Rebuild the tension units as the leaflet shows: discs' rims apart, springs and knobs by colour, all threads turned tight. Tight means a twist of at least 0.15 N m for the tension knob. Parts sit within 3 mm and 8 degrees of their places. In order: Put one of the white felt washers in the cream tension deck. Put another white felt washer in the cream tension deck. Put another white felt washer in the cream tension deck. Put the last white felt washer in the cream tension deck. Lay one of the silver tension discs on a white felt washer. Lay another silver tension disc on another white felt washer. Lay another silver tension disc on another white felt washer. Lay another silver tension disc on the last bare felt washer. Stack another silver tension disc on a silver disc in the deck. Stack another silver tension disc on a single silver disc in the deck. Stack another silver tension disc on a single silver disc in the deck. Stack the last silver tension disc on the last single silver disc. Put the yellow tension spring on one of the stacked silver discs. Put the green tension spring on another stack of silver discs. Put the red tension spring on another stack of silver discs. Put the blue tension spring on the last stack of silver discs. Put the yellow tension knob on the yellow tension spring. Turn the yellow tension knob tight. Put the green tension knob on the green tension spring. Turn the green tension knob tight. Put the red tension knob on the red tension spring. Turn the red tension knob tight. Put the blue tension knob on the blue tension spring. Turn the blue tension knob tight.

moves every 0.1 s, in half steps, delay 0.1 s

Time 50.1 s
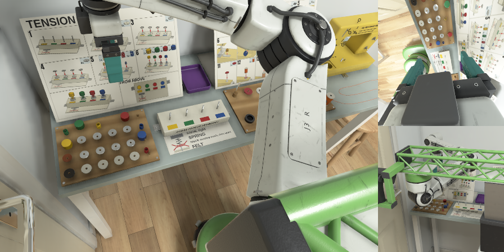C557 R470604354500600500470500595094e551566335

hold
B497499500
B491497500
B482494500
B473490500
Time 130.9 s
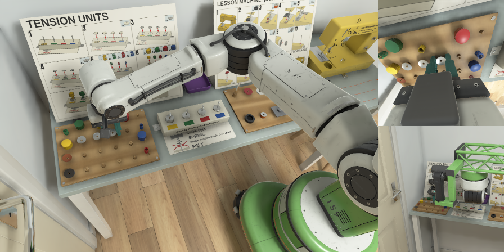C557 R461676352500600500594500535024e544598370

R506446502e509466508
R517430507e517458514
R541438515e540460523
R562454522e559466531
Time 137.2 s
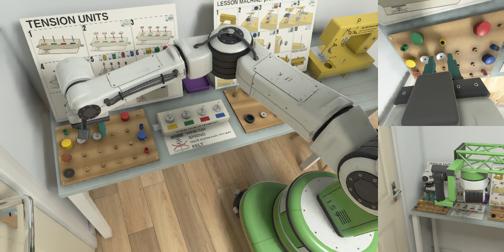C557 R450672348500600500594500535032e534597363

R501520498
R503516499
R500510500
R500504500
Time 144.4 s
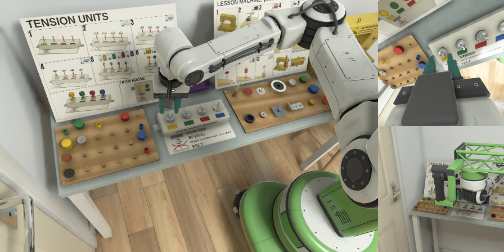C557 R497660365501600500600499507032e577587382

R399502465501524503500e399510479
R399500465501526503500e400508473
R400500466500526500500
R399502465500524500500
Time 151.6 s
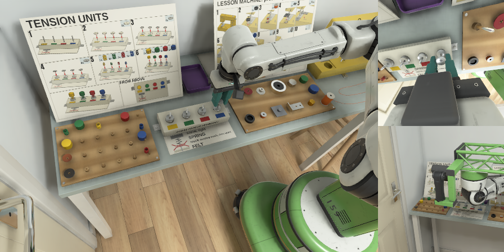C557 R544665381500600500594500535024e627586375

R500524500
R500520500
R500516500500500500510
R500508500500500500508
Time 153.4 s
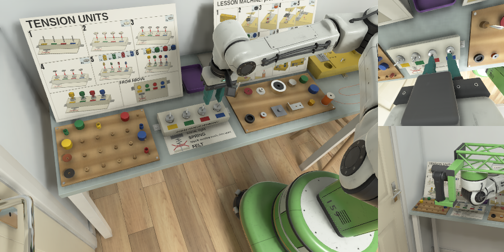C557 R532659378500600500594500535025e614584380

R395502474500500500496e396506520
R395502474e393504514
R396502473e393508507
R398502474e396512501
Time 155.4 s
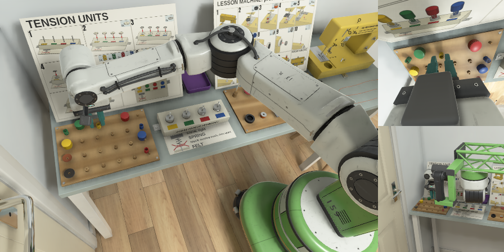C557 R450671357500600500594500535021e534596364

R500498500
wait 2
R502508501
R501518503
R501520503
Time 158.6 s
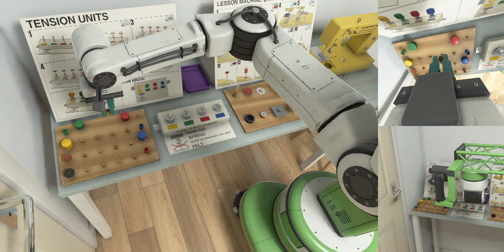C557 R464657360499600501594500535013e549587373

R609496516498500499497e602490541
R609498516499500497497e602490533
R609496516499500497497e602488526
R606498514498500499497
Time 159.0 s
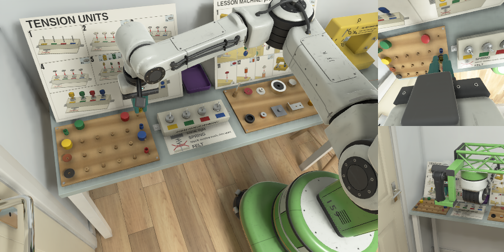C557 R487656364500600500594500535013e571585381

R594502514498500499497
R576506512500500500497
R546514506500500500497
R522516503498500499505
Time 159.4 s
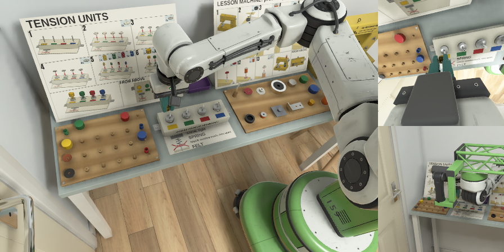C557 R503657366499600500594501535013e587585383

R506512502
hold
hold
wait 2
R500510500
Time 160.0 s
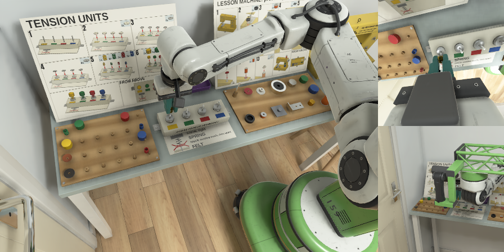C557 R504659366500600500594500535012e588586383

R500522500
R500528500e496512499
R500528500e496510499
R500526500
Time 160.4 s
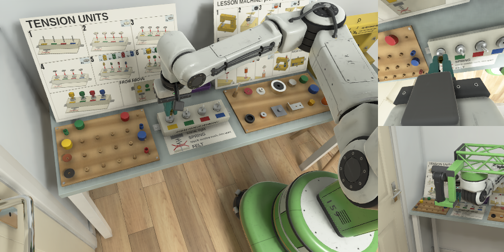C557 R504663366500600500594500535012e587589383

R500522500502500501510
R500512500500500500509
R500502500500500500500
hold
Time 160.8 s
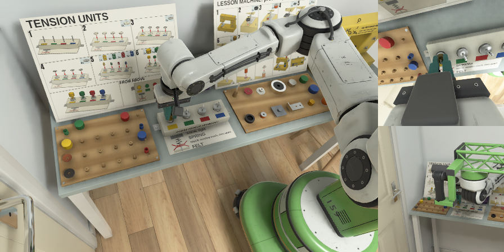C557 R504667366500600500594500535014e587591383

hold
hold
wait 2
R500486500
R498470499
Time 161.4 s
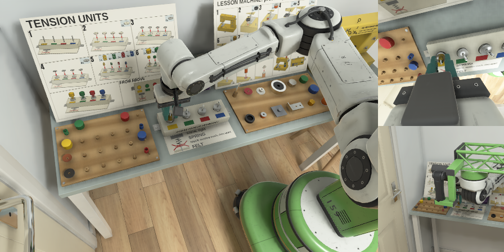C557 R504667366500600500594500535021e587590383

R483462496500502500500
R462466492499504502500
R435478486499506502500
R412492481499508502500e416500490
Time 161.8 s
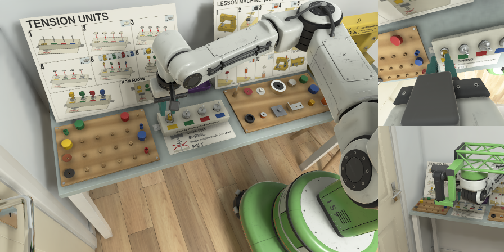C557 R498660365499600500594501533021e580588382

R397502478499510504500
R394502479499510504500
R394502479499510504500e406512472
R396502477499510504500e409508467
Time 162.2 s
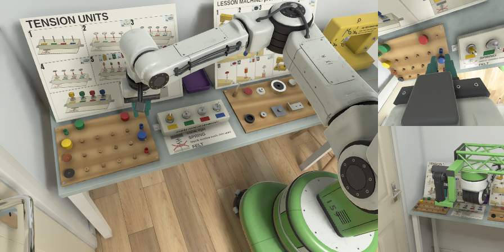C557 R477660361497600499596503526021e559590378

R394502479499510504500e411508461
R394504479499510504500e408510454
R394502479501512506500e410512448
R394502479500512507500e411512442
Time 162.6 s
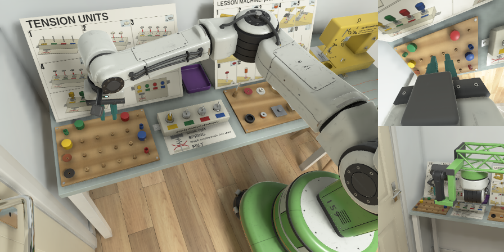C557 R454660356495600498598505519021e539592368

R394506479500510507500e414512434
R401514480501508506500e415514425
R423530486502506504500e432520432
R449542490501506503500
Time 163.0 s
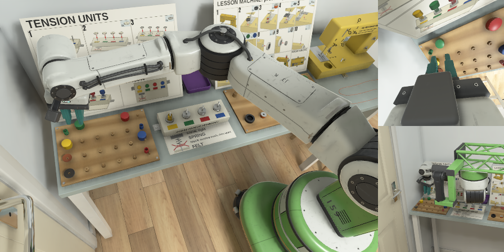C557 R432662351491600499599509512021e522595352

R473540497501504503500
R490528501
hold
R500504500
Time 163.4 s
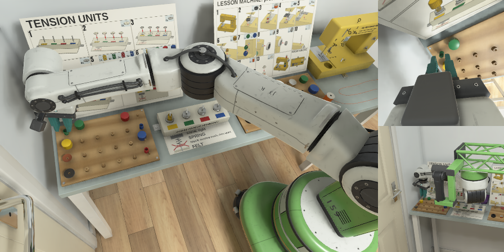C557 R428670350491600499599509509021e518599348

hold
hold
hold
R500510500
R498520499
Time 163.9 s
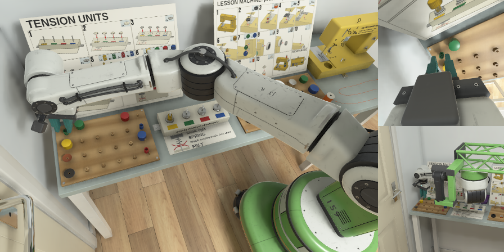C557 R427670350490600499599510509021e518599348

R498522499
R499518502
hold
R500502500
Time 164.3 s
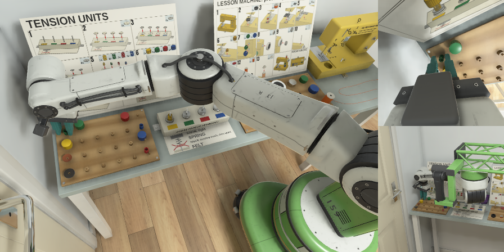C557 R427675350490600499599510509021e518602346

hold
R500500500500500500493
hold
hold
hold
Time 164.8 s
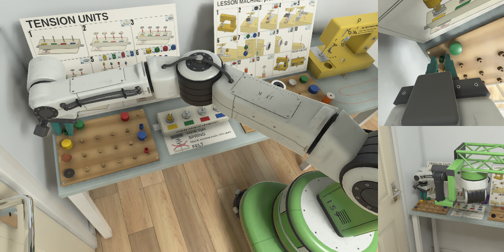C557 R427675350490600499599510509016e518602346

R500498500500500500493
hold
hold
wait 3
R503484499
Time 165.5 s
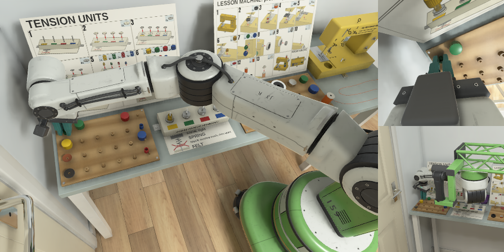C557 R427675350490600499599510509012e518602346

R503464499
R508436503e512460522
R520422506500498500500e522450536
R550432511500496500500e552458560
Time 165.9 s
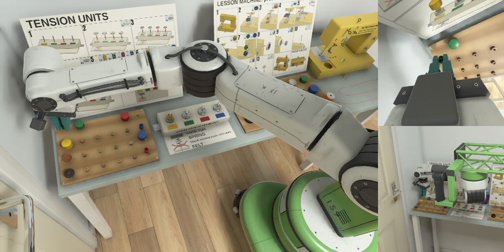C557 R429663351490599500599510510012e521595351

R577454517498494499500e573472574
R596476522498492499500e588484577
R604492523498490499500e596490572
R608498525498490499500e597496563
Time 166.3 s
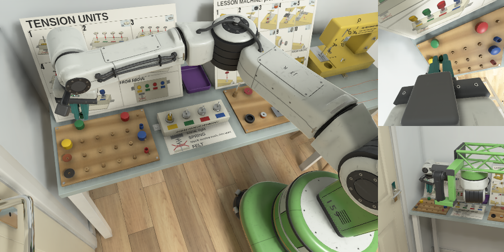C557 R448656355489599499598511516012e539590368

R611500525499492497500e604496556
R611496525498492499500e602494548
R611500525499490497500e605498540
R608494525498490499500e605490533
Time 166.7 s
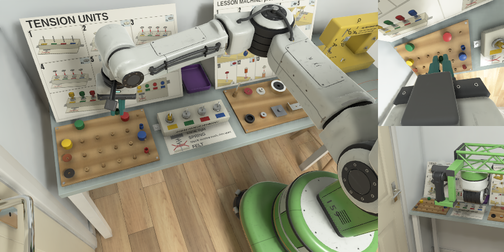C557 R471656361490599498597510522012e561589378

R609500523498490499500e602494526
R610498526498492499500e607494520
R608496525500492500500e606494514
R608496525500490500500e610494507
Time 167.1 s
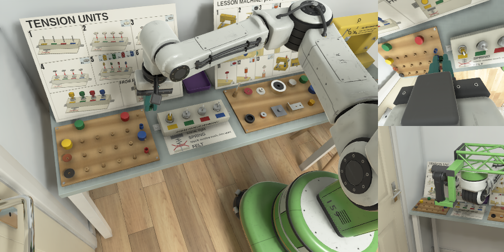C557 R494655366490599497595510528012e585587383

R606498524498490499500e604494501
R593502522499492497500e594494495
R574508518501494498500e570498491
R546514511
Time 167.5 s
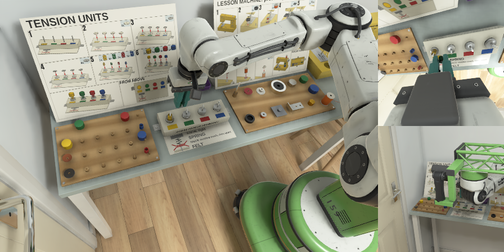C557 R514656371491600497593510534012e605587382

R523518505500498500500
hold
R503504499
hold
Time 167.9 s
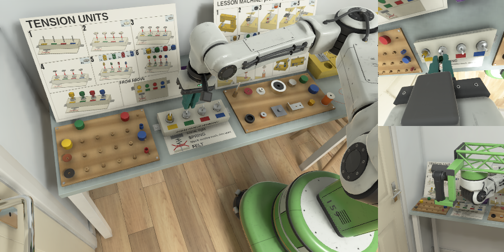C557 R517658371491600497593510535012e608588381

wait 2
R498506499
R499514497
R499520497
R501522498
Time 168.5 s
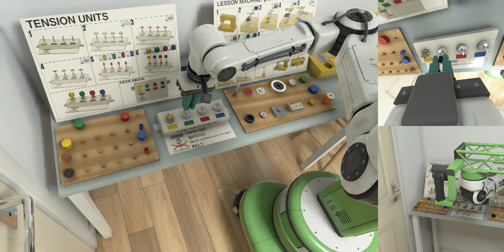C557 R517660371491600497593510535012e608590381

R500524500
R500522500
R500518500
R500514500500500500510
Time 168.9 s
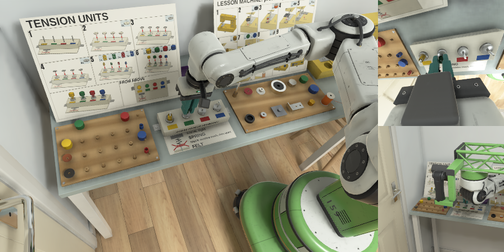C557 R517665371491600497593510535012e607593381

R500508500500500500509
hold
hold
hold
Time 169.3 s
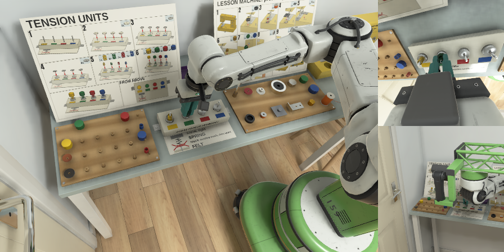C557 R517667371491600497593510535016e607594381

hold
hold
hold
R500484500
R499470497
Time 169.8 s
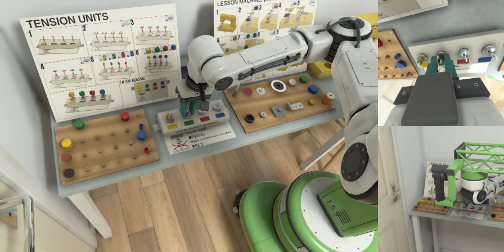C557 R517666371491600497593510535021e607593381

R488464485e488472504
R474468471499500497500
R454480450502500494500
R437496432502500494500
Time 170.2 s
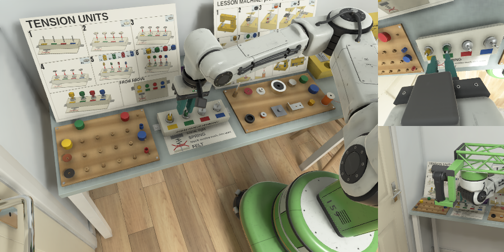C557 R512659365493600497593508535021e600589383

R429504422502500494500
R429506422503500492500e390502497
R429508422503500492500e385500489
R433516427503500495500e394508483
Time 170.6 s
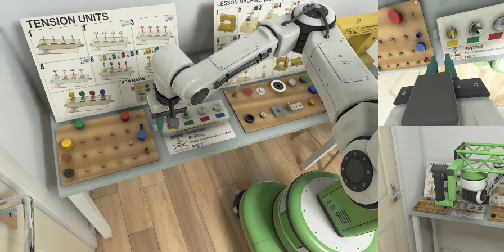C557 R496661348498600499594502535021e576589382

R448534444502500497500e417520481
R465546463
R483542482500500500500
R495528492
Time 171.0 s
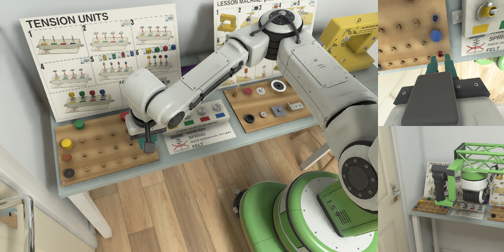C557 R488669339500600500594500535021e563595379

R498514499
R500504500
hold
hold
